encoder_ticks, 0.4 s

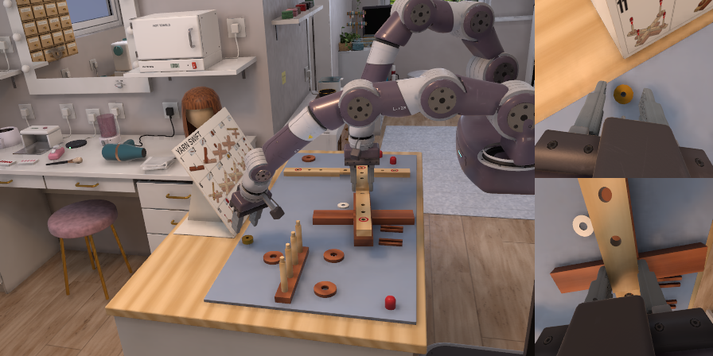R joints -26 29 37 91 0 24 109, 398 -24 100, -1 0 -100, -99 -11 1, 35. L joints 6 76 7 46 34 36 -70, 689 178 72, 36 -29 -89, -64 -77 0, 45. Torso joints 782. Base. Camera 269 1273 703, 28 -88 -40, -96 -27 -8
1752,2375,2465,3085,2050,2317,3293,35,2112,2908,2123,2573,2429,2459,1252,45,782,0,0,2048

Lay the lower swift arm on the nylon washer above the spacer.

1753,2411,2479,3066,2054,2284,3289,25,2112,2907,2124,2574,2430,2459,1252,45,782,0,0,2048
